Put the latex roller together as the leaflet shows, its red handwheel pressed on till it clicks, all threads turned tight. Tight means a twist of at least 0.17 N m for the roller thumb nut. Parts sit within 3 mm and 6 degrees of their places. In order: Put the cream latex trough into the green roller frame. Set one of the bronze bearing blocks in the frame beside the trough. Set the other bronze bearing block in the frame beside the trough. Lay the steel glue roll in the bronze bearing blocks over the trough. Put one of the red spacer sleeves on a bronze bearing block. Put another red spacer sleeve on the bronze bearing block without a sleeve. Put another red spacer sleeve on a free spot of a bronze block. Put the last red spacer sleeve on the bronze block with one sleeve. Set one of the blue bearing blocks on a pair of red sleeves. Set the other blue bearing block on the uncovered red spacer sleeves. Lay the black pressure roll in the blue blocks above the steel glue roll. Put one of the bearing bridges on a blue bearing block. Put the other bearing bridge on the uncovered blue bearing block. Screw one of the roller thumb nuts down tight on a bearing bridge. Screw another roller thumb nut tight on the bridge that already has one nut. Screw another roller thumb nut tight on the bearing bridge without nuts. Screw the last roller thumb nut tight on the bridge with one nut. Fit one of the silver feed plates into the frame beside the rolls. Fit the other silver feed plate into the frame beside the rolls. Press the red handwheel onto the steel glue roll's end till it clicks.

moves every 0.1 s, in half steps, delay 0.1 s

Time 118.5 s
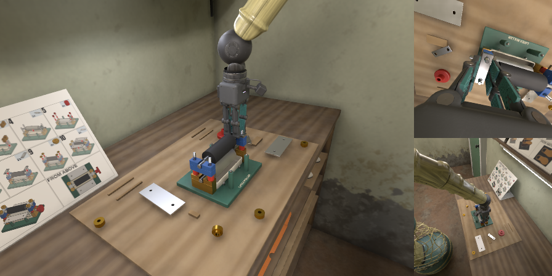C529 R518577414500600500442500419024e593427391

hold
hold
hold
R500478500
R502458504498496500515
R515454529494482498500
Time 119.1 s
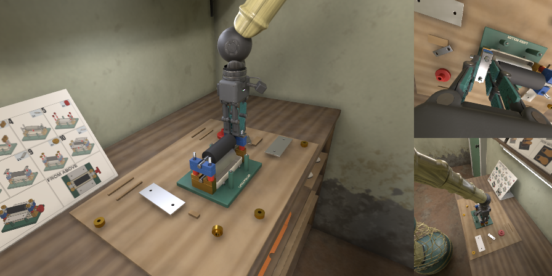C529 R518572414500600500443500418028e596425391

R526470557492468494530
R533502580488456491500e554546592
R538532588486450489526
R540550590486448489500
R534558582488452489514
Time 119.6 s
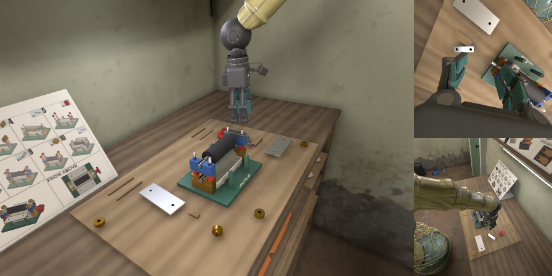C529 R526573432509599492475494403077e607434409

R525574561492464492500
R516584539494478494500
R509572518498488498500e483552529
R504550504500496500500
R502526498
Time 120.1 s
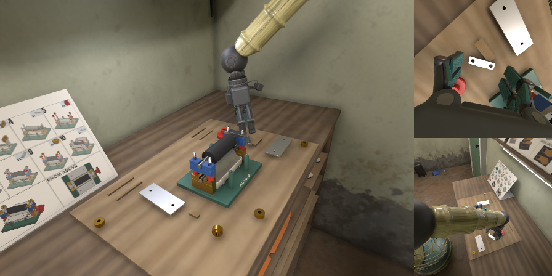C529 R531593445517598488500488401084e605454425

R500514498
hold
hold
hold
hold
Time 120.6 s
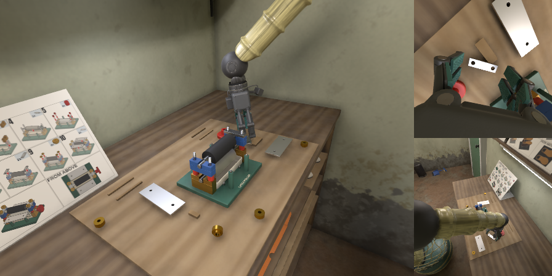C529 R531595445517598488499488401084e604455425

hold
hold
R502518496502498494500
R502534492503498488500
R502532494
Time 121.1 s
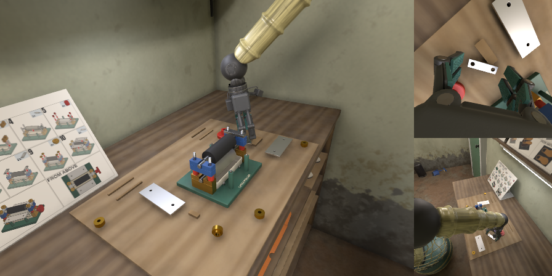C529 R531599444521597490500489401084e599457423

R502518496500500496500
R504504498
hold
R500500498500500500473
hold
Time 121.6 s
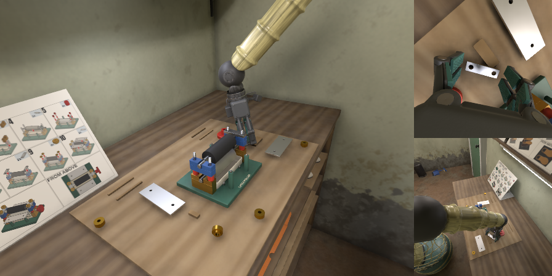C529 R532601444523597490500489401079e598458423

R500500500
hold
hold
hold
R500480498
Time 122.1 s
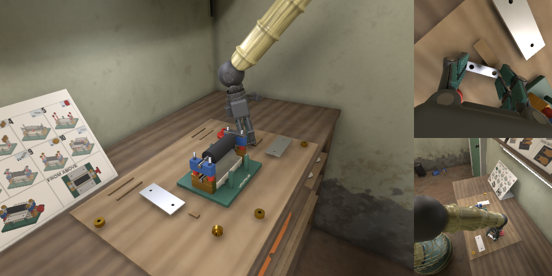C529 R532601444523597490500489401067e598458423

R500454498
R500422498
R500402496e539450486
R493394486500494502500e541446482
R483402471500488502500e531448475
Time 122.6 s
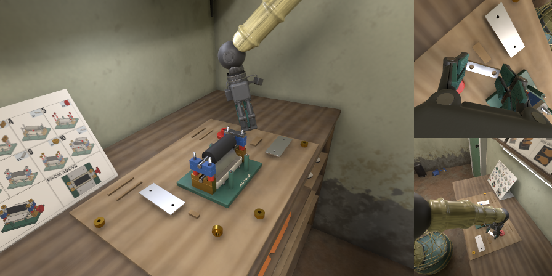C529 R531581443522597490501489401067e606446420

R466424446500478504500
R453452422500468508500
R444474409500462510500
R444484407500462510500
R444488407498462510500e479490479
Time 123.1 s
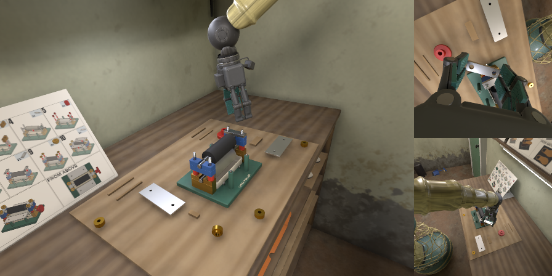C529 R519568422517599496531491405067e604438411

R444486405497462512500e481494483
R444486407499462512500e477494479
R444488407499460512500
R444488405497460512500
R444488405497462512500
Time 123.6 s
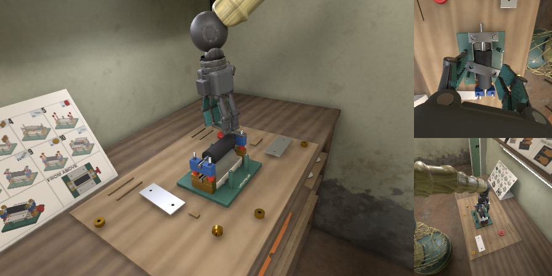C529 R504565397508600500564495424068e597436404

R446490410499464512500
R450496418500466510500e469506483
R466512444498476506500
R485528475498490504500
R496526494
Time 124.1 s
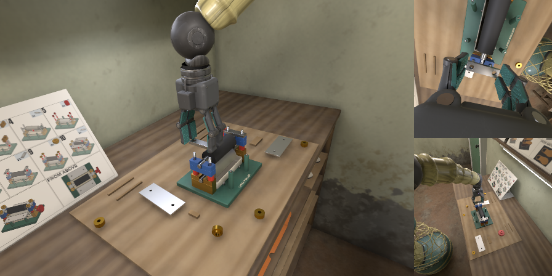C529 R494567379501600500582499442068e588438400

R500516498
R500506498500500500500
hold
hold
hold
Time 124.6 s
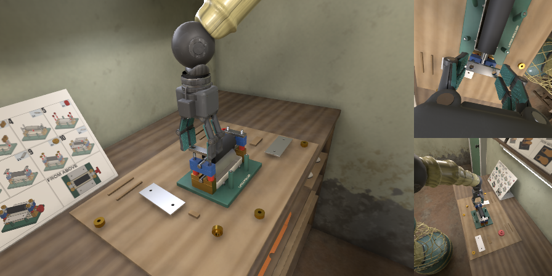C529 R494569379500600499582499442067e587439400

hold
hold
R500504500500498500500
R498510500
R498512500
R500514498
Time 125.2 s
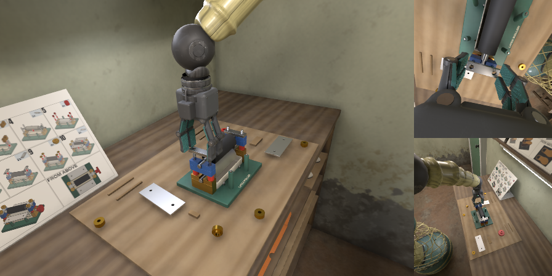C529 R493571379501600499582499443068e586440400

R500522498
R500530500
R500524500
R500514500
hold
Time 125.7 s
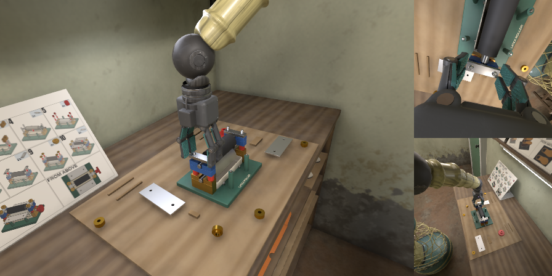C529 R493575379501600500582499443068e584441400

hold
R502508500
R502502500
hold
hold
R502502500
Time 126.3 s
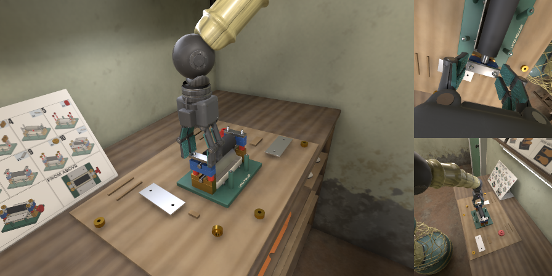C529 R493575379500600499582499443067e585441400

R502502502
R502506502500500500500
R500510500
R500508498
hold
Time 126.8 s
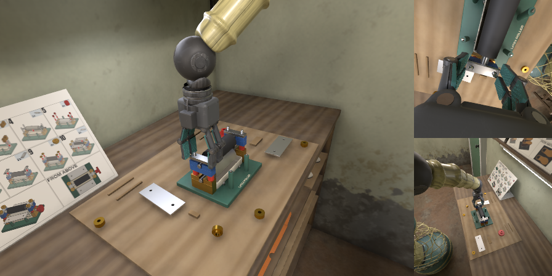C529 R494577379500600500582500443067e584442400

R500500500
hold
hold
hold
R500500500500500500510
R500500500500500500508
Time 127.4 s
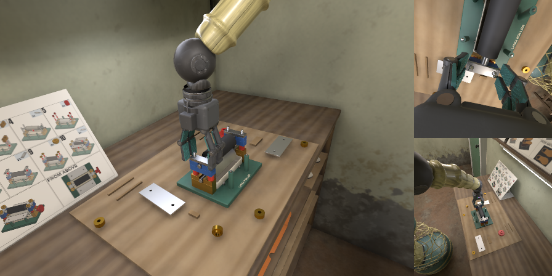C529 R494577379500600500582500443068e584442400

hold
hold
hold
hold
R500480498
R500464496500498500492
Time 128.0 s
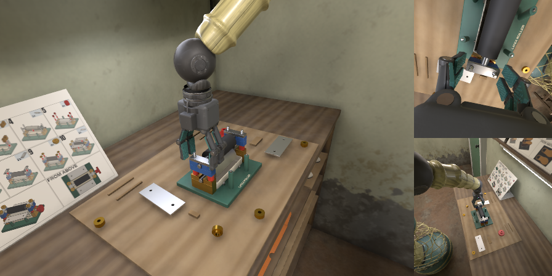C529 R493576379500600500582500443076e585441400

R507458478500490500500
R514470457500480500482e514486499
R517502437498470500500
R519538425498464500489
R520556419498462500500
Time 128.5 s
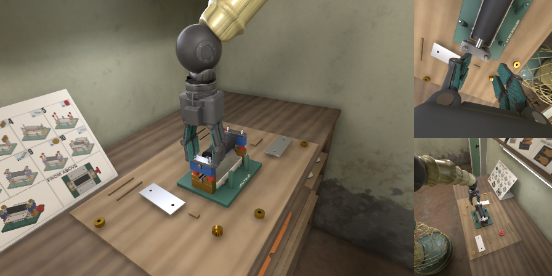C529 R497573366500600499592500462046e585439398

R519554423498462500492
R519556433498468502500
R516558447498474502500
R509552468498484500500e470530499
R503540488
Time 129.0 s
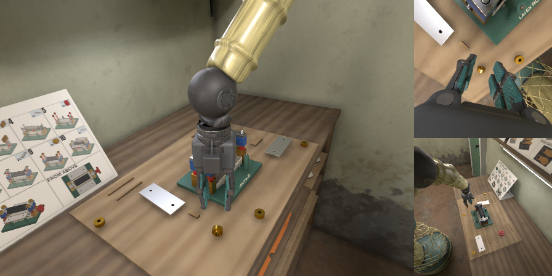C529 R502589350500600498599500488038e575445394

R500524498
R500512500
R500506500
R500502500
hold
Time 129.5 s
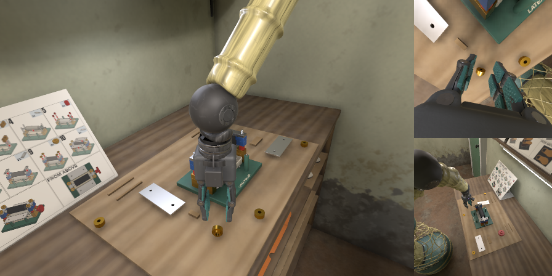C529 R502592350500600497599500488038e573447394

hold
R500516498500500500497
R500532496
R500538498498500500500
R500532498
R500522498
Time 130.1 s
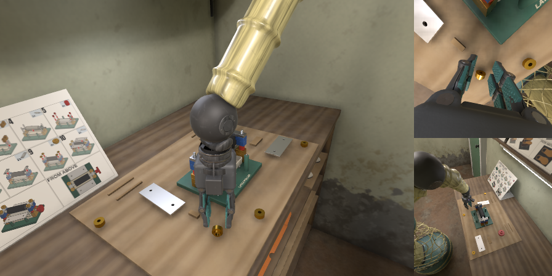C529 R502599350500600496599499488035e570451394

R500512498
R500506500
hold
hold
R500498500500500500478
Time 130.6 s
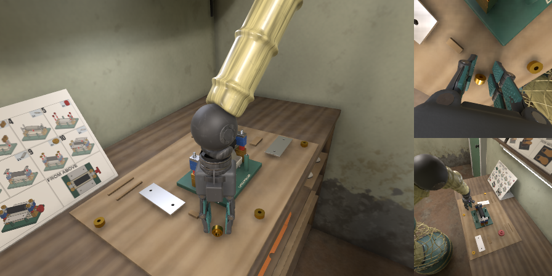C529 R502602350500600496599499488035e568452393

hold
hold
hold
hold
hold
R500482498
